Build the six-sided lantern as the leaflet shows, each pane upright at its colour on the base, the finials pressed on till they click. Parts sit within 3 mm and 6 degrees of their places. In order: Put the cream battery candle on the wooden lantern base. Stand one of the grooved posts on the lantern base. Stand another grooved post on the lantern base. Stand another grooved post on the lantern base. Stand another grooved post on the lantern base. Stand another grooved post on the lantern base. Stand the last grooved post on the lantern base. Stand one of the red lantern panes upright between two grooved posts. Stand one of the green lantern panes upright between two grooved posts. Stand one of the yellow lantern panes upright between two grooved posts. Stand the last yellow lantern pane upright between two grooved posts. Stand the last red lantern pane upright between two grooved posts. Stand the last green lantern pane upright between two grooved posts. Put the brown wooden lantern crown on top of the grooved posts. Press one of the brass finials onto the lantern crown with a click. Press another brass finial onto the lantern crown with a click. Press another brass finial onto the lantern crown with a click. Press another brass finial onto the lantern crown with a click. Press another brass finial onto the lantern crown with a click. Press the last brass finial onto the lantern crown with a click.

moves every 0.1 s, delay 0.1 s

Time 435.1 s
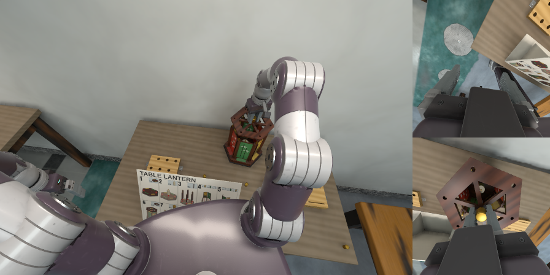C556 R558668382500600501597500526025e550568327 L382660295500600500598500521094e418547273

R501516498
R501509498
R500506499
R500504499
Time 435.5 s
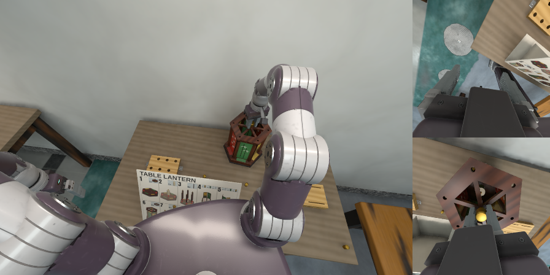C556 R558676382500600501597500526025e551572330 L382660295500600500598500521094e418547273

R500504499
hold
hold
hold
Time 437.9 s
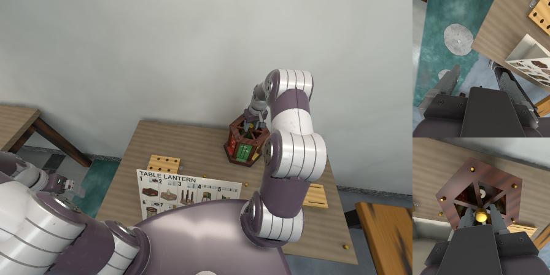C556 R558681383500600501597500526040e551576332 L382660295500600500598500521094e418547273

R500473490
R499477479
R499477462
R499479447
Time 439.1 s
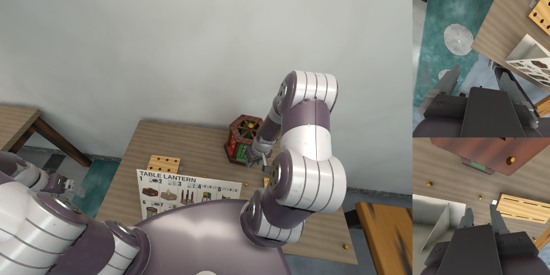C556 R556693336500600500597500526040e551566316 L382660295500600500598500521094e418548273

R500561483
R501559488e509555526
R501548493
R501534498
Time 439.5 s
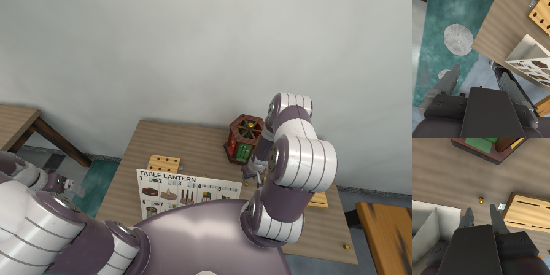C556 R555718330500600500597500526040e555588326 L382660295500600500598500521094e418547273

R500517500
R500505499
hold
hold
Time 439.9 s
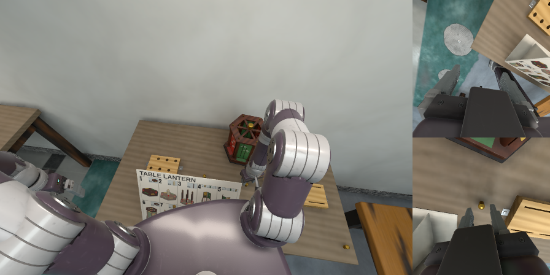C556 R555724329500600500597500526040e555597329 L382660295500600500598500521094e418547273

hold
hold
hold
hold
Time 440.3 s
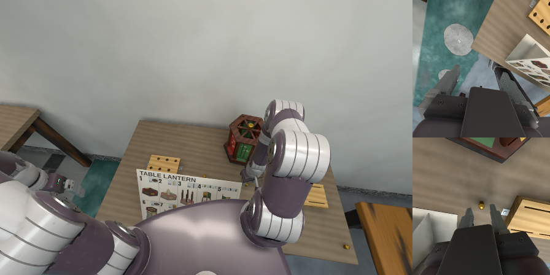C556 R555724329500600500597499526040e555597329 L382660295500600500598500521094e418547273

R501509499
R502518498
R501521498
R501518499
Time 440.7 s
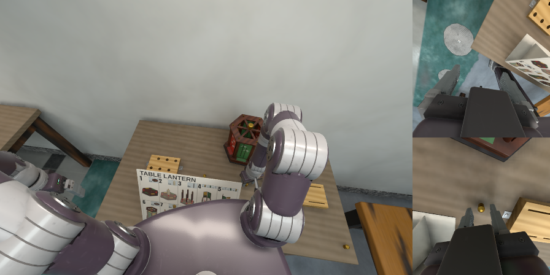C556 R556729329500600500597500526040e556601330 L382660295500600500598500521094e418547273

R500511499
hold
R500499499
hold
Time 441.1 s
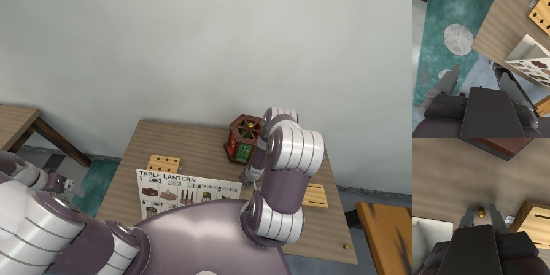C556 R556733329500600500597500526040e556606331 L382660295500600500598500521094e418547273

R501499499500500501460
hold
R501500500500500500500
hold
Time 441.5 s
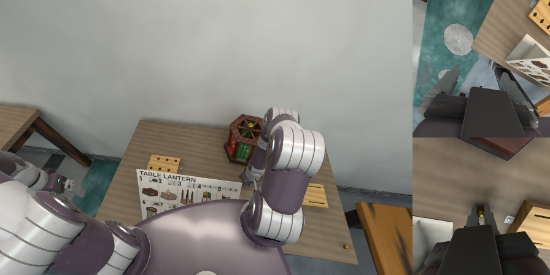C556 R556733329500600500597500526016e557606331 L382660295500600500598500521094e418547273

R500499499
hold
hold
R501487499
R501472500
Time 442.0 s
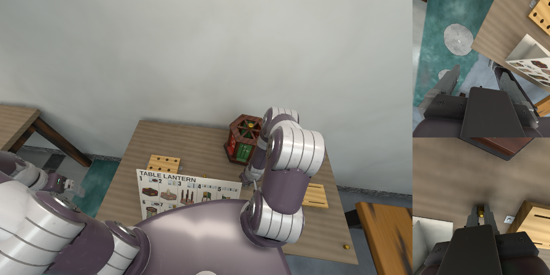C556 R556733329500600500597500526016e556606331 L382660295500600500598500521094e418547273

R503456501
R507446502
R513442505e507444488 Le500499500
R520444508e510447487 Le500500500
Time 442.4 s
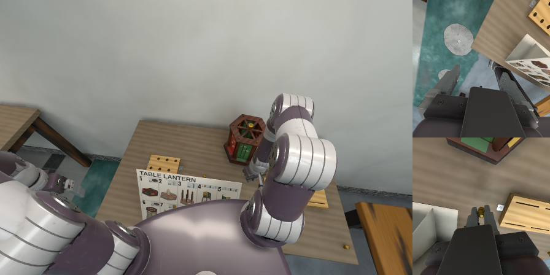C556 R558714330500600501597500526016e557589327 L382660295500600500598500521094e418547273

R528450514e517454492 Le500501500
R535456519e520462494 Le501501500
R540462525e520472492 Le501501500
R541467530
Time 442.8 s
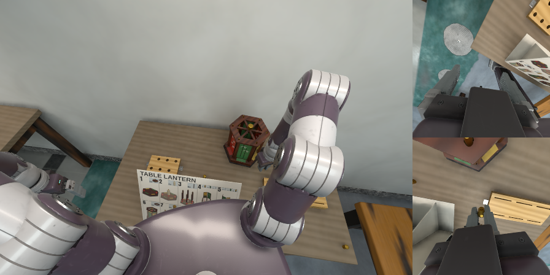C556 R570695337500600501597500526016e563570323 L382661295500600500598500521094e418549273

R533468537
R522466544
R507467549
R497470552
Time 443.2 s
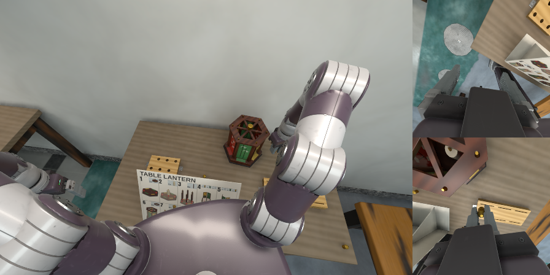C556 R582681354500600500597500526016e566564321 L382661295500600500598500521094e418549273

R492475550
R490481545
R493492531
R496502517
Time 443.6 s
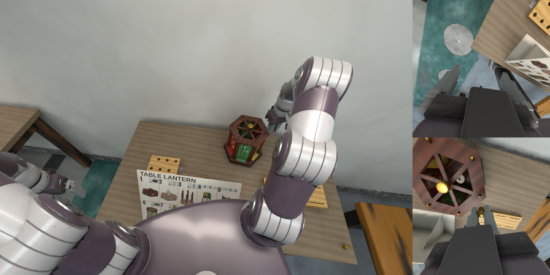C556 R579672374500600500597500526016e562565326 L382661295500600500598500521094e418549273

R499505506
hold
hold
hold
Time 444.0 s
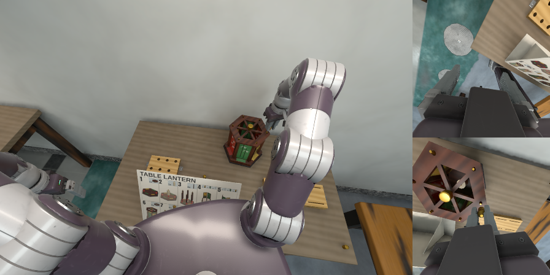C556 R578673377500600500597500526016e562568329 L382661295500600500598500521094e418549273

hold
hold
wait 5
R499508499
R499515499
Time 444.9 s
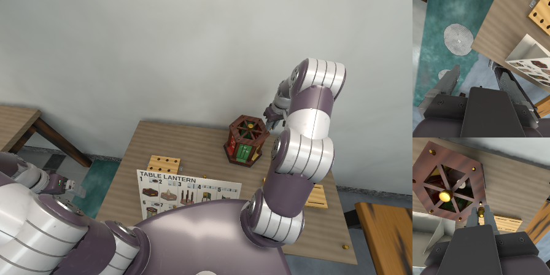C556 R578673377500600500597500526016e562568329 L382661295500600500598500521094e418549273

R499514499
R500508500
R500504500
R500503500
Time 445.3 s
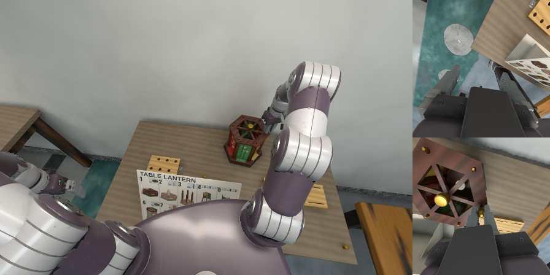C556 R578679377500600500597500526016e562571331 L382661295500600500598500521094e418549273

R500503500
R500503499
R501502499
hold
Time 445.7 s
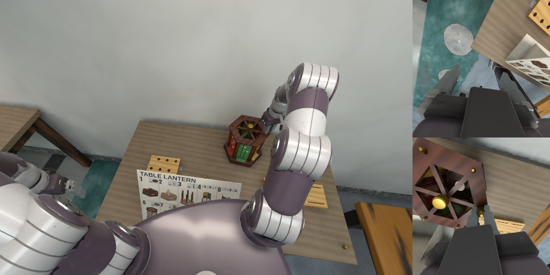C556 R578681377500600500597500526016e563572332 L382661295500600500598500521094e418549273

hold
hold
R500501499
R500503499
R500503499
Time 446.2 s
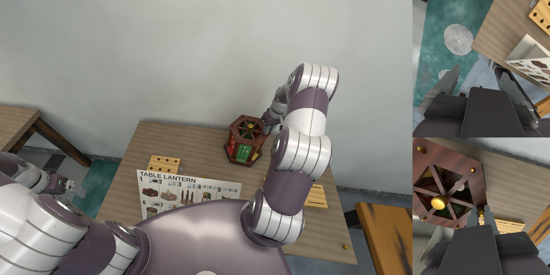C556 R578681377500600500597500526016e563573332 L382661295500600500598500521094e418549273

hold
hold
R500504499
R500507499
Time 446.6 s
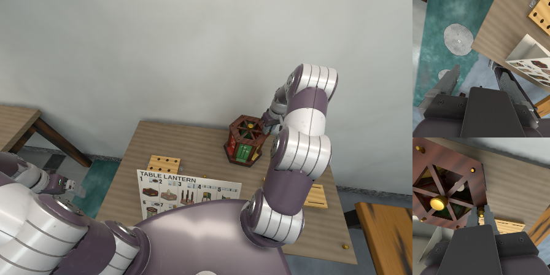C556 R578682378500600500597500526016e563573333 L382661295500600500598500521094e418549273

R500507498
hold
R501504499
R501501499
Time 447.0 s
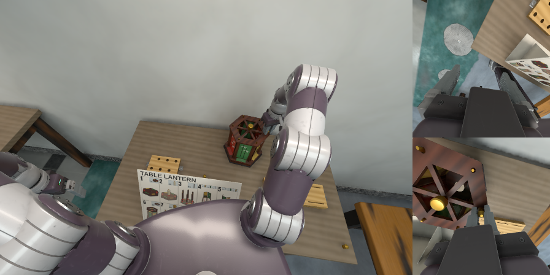C556 R578682378500600501597499526016e563573333 L382661296500600500598500521094e418549274

hold
R500500498
R500500498
hold
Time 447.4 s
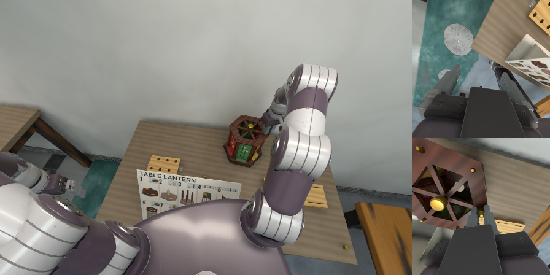C556 R578682377500600500597500526016e563573332 L382661295500600500598500521094e418549273

R500500498500500500514
hold
R501500499
hold
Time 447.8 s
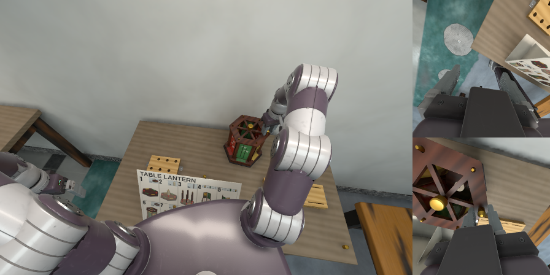C556 R578682377500600500597500526030e563573332 L382661295500600500598500521094e418549273

R500499499
hold
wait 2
R500487499500500500506
R499473498
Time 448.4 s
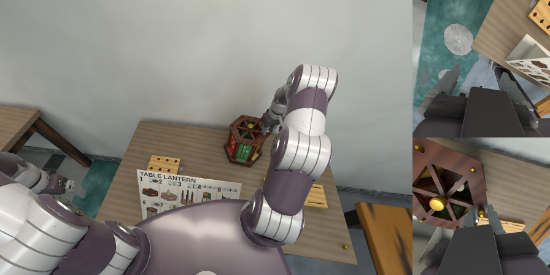C556 R578682377500600500597500526030e563573332 L382661295500600500598500521094e418549273

R491460494500497500500
R480456489500494500500
R465465482500490500500
R452481477499486501500
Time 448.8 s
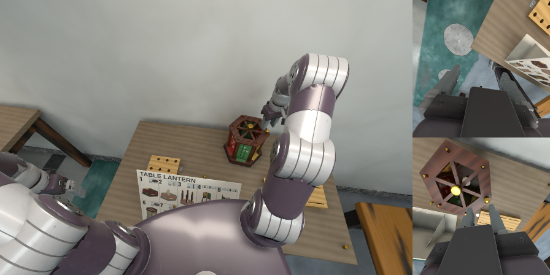C556 R572666375501600501595499532036e559563326 L382661295500600500598500521094e418549273

R446497474499484501500
R446508474499484501500
R448518474499485501500
R450526475499486501500
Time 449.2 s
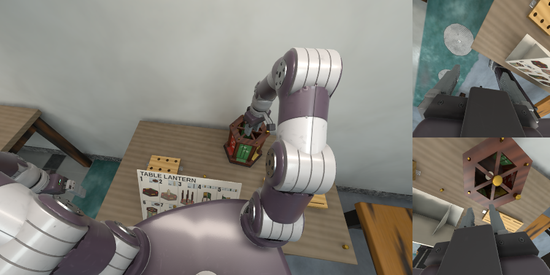C556 R550666365500600500585499552036e548556319 L382661295500600500598500521094e418549273

R453533477500487501500
R456537478500487501500
R459541479500488501500
R462543481500488501500
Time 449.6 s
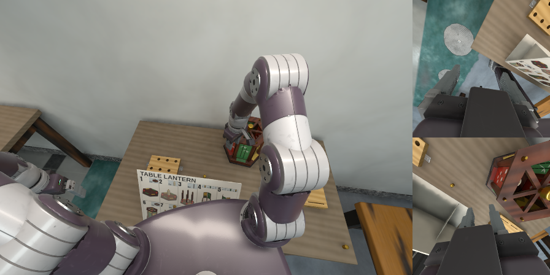C556 R531680356501600500574500567036e537560321 L382661295500600500598500521094e418549273

R464546482500489501500
R465547482500490501500
R466548483501490501500
R467549483501490501500
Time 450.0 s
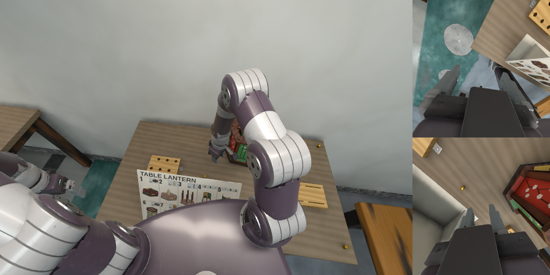C556 R516700349501600499563500578036e524573328 L382661295500600500598500521094e418549273

R467549484501491501500
R470547485500491501500
R478538488500493501500
R487527492501496501500
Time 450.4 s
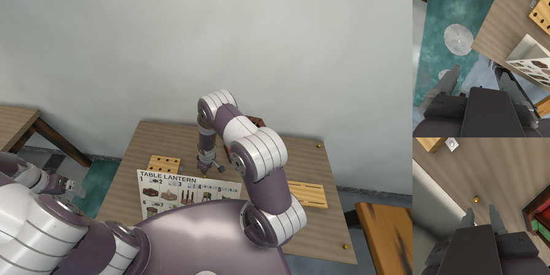C556 R503720342501600499552500585036e511591331 L382661295500600500598500521094e418549273

R494514496
hold
hold
R501500499
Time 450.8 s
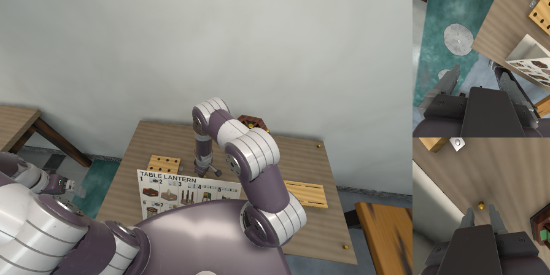C556 R501725341500600500550500586036e507598331 L382661295500600500598500521094e418549273

hold
hold
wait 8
R503509498
R505519497
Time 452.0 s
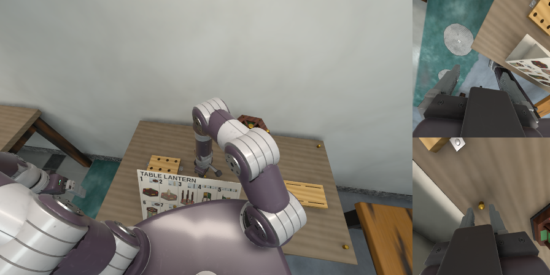C556 R501725341500600500550500587036e507598332 L382661295500600500598500521094e418549273

R504522497
R502519499e501520499 Le500501500
R501511500e502512498
R501503499
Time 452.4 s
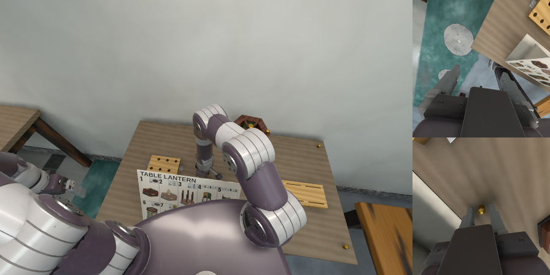C556 R502733340500600500550500587036e507606332 L382661295500600500598500521094e418548273

hold
hold
R501499500500500500464
hold
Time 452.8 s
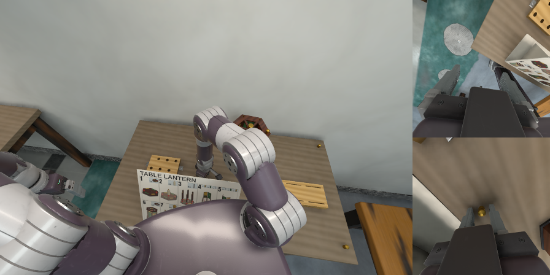C556 R502734340500600500550500586036e507607332 L382660295500600500598500521094e419548273

hold
hold
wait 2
R503490501501501500500
R505478504501503500500
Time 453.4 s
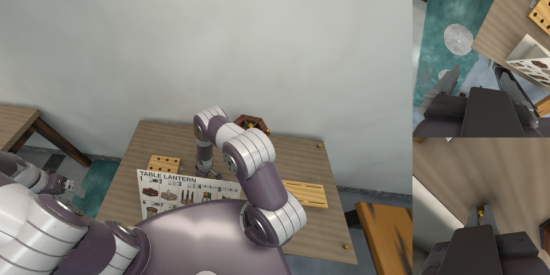C556 R502734341500600500550500586016e507607332 L382660295500600500598500521094e419548273

R510464511500506500500e510466504 Le500501500
R515454516499508500500e514457509 Le500502500
R517448519499510500500e519453505 Le500502500
R518447521500510500500
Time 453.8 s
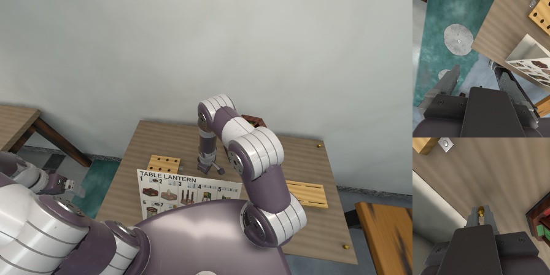C556 R505720345500600501557499582016e511594333 L382661295500600500598500521094e419549273

R518446521500511500500
R519446522499511499500
R520447523499512499500
R522450525499513500500
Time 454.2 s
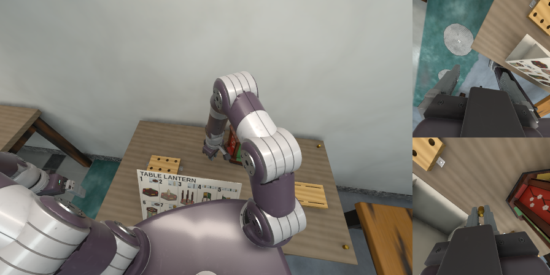C556 R512698354499600501569500573016e521575330 L382661295500600500598500521094e419549273

R524452529500514500500
R526456533500515500500
R529463537499518499500
R532471540499520499500
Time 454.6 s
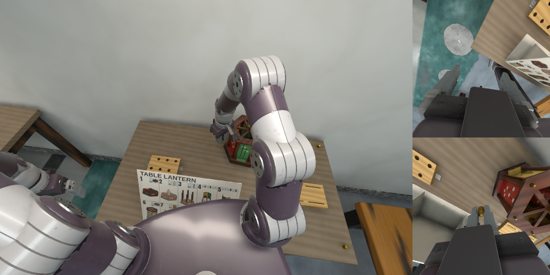C556 R521678366499600501582500557016e531564326 L382661295500600500598500521094e419549273

R533482542500520500500
R532492540501519500500
R523501528501513500500
R513507515501507499500
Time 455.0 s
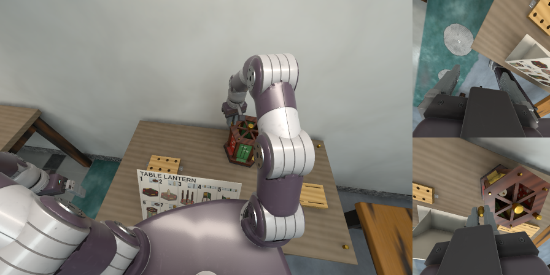C556 R534670383499600500595501532016e539566331 L382661295500600500598500520094e419549272

R505507505
R501502500501501500500
hold
hold
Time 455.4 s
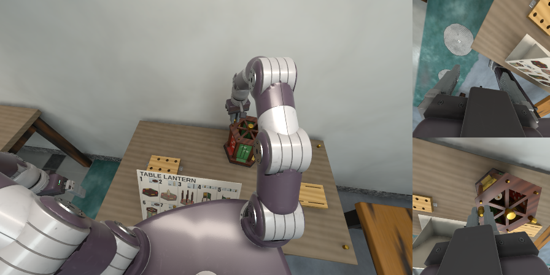C556 R538672387500600501597500526016e540569334 L382661295500600500598500521094e419549272

hold
hold
hold
hold
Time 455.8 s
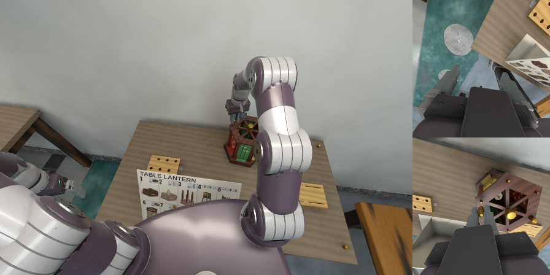C556 R537672387500600501597500526016e540569334 L382661295500600500598500521094e419549272

hold
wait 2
R501508500
R501516500
R501515500
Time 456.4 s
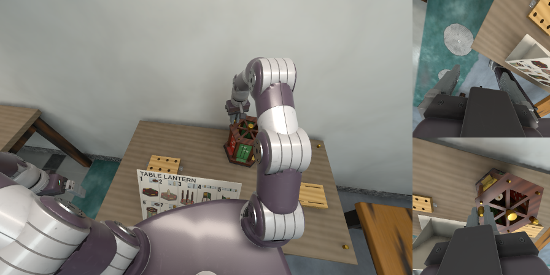C556 R538675388500600500597500526016e540570335 L382661295500600500598500521094e419549273

R500508501
R500504501
R500503500
R501503499
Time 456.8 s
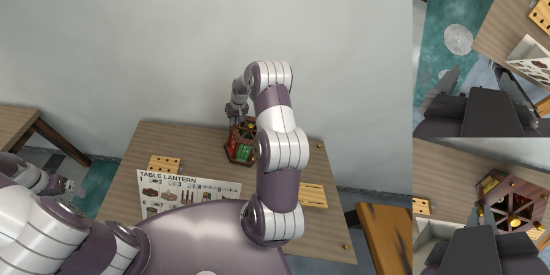C556 R537679388500600501597500526016e540573337 L382661295500600500598500521094e419549272

R501503499
R501502499
hold
hold
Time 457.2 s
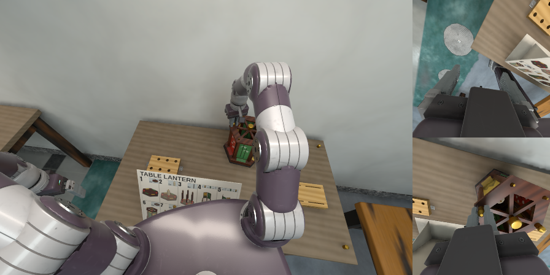C556 R538680388500600501597500526016e540574337 L382661295500600500598500521094e419549272

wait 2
R501502499
R501504499
hold
R500500499
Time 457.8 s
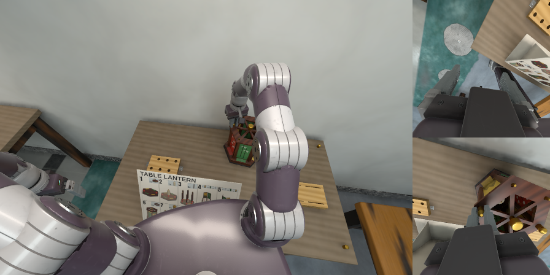C556 R538681388500600501597500526016e540575338 L382661295500600500598500521094e419549272

hold
hold
R501501499
R501502499
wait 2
R501505499
R501508499
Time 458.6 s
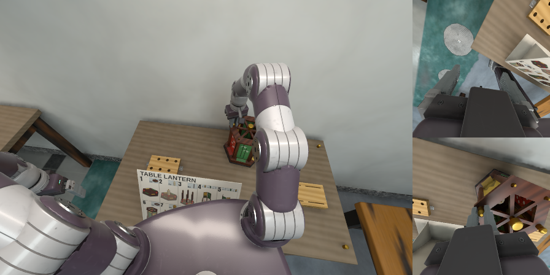C556 R538681388500600501597500526016e540575338 L382661295500600500598500521094e419549273

hold
hold
R501505499
R501502499
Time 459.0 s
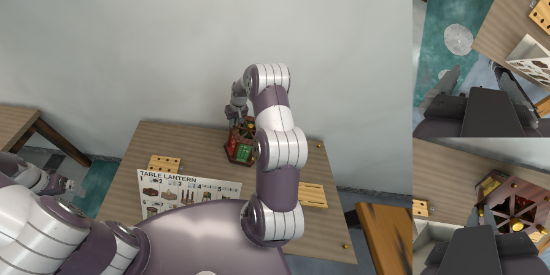C556 R538682389500600501597500526016e540575339 L382661296500600500598500521094e419549273

hold
R501501498
hold
hold
